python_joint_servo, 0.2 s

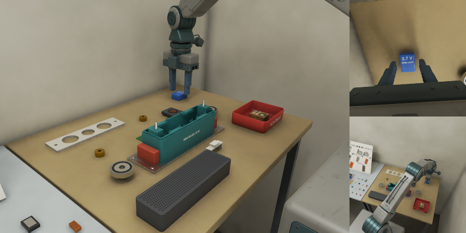R joints 15 59 5 67 -6 55 75, 695 -140 834, 0 -1 -100, -99 -10 0, 49. Torso joints 513. Camera 70 514 1138, 64 -65 -41, -70 -71 2
arm.servo_j([0.263, 1.022, 0.090, 1.170, -0.101, 0.954, 1.312])
arm.gripper.move(0.049)
torso.move(0.513)

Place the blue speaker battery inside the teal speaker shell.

arm.servo_j([0.261, 1.041, 0.087, 1.168, -0.101, 0.935, 1.312])
